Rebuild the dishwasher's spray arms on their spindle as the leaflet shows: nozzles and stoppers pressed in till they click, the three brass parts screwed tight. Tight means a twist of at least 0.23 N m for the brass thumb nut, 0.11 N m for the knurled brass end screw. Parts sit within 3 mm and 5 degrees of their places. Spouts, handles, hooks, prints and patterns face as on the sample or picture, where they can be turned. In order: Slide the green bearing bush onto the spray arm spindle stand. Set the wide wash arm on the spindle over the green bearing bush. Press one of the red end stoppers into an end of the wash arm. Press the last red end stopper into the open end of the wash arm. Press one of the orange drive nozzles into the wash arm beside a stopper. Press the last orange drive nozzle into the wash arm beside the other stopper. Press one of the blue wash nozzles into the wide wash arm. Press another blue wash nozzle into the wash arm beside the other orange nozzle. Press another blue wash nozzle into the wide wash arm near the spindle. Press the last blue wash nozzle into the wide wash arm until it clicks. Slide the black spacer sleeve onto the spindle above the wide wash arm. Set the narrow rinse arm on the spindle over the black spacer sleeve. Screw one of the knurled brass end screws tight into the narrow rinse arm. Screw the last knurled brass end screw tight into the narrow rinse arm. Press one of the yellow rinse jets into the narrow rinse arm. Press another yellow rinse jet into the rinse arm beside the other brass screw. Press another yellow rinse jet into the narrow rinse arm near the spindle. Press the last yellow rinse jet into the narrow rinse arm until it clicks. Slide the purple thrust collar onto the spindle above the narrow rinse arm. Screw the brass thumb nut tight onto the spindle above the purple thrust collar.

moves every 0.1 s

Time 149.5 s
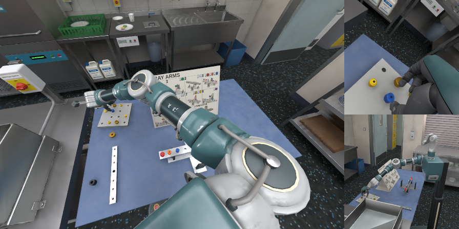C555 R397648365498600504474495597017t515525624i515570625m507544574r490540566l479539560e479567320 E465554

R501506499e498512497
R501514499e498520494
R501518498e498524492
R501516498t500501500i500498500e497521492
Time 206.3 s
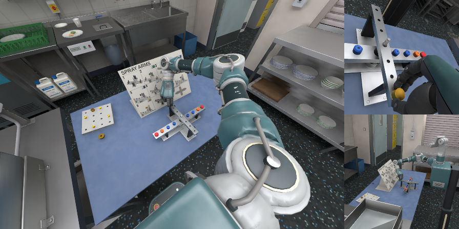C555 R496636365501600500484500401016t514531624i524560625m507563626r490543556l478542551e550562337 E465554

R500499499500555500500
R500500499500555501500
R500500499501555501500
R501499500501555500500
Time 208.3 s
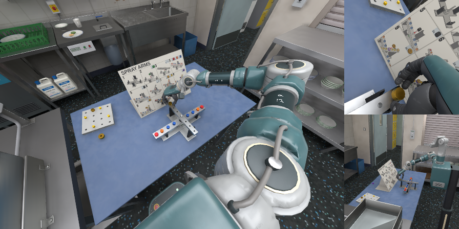C555 R495635365500600499404500529029t514525624i524569625m506569625r490540562l478539556e584558321 E465554

R500499499500465500500r500501503l500500503
R499499499500457501500r500500502
R498499498500452501500
R498499498500448501500l501500501
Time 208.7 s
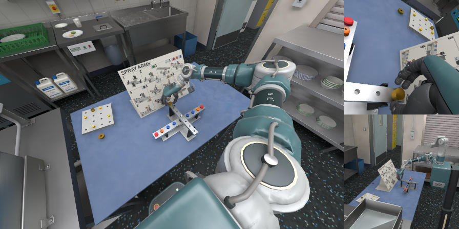C555 R495636365500600498402500481030t515525624i524569625m506569625r490540566l478539559e576561326 E465554

R499499498500445500500
R499499498500444500500
R499499498501445500500
R500499498501445500500e452501516
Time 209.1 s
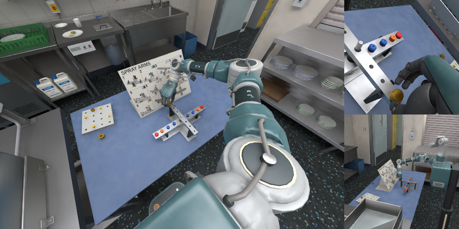C555 R495636364500600499451499413030t515525624i524569625m506569625r490540566l479539560e559564334 E465554

R501499498501444499500
R501499499501444499500
R501499499501444498500
R501500499501444498500
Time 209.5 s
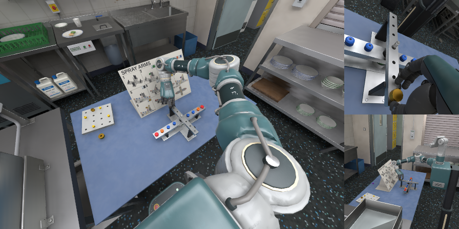C555 R496635364500600499528499404030t515525624i524569625m506569625r490540566l479539560e543563338 E465554

R500499499501444499500
R501500500501445500500e486486503
R501499500501445500500
R501499499501445499500
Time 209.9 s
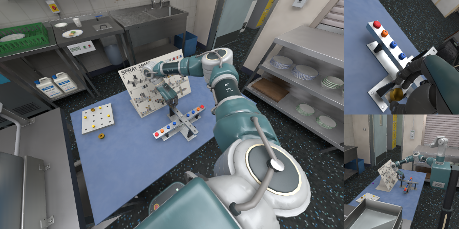C555 R496635365500600500588500453030t515525624i524569625m506569625r490540566l479539560e538558339 E465554

R500499499501445499500
R500500499500445500500
R500500499500445500500e520486497
R500500499500445500500
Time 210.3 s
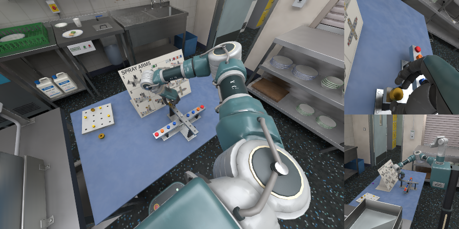C555 R496635365500600501595500531030t515525624i524569625m506569625r490540566l479539560e544553338 E465554

R500499499500445500500
R500499498500445500500
R500499498500445500500
R500500498500445501500e549502482
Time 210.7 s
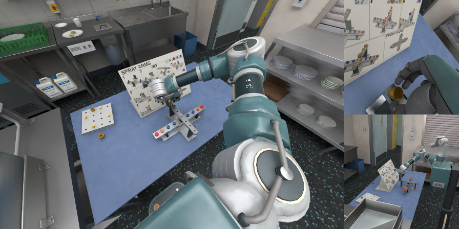C555 R496635365499600500545501589030t515525624i524569625m506569625r490540566l479539560e559549335 E465554

R500500499500445501500
R500500499501445501500e551511474
R500499500501447501500
R501499500501453500500
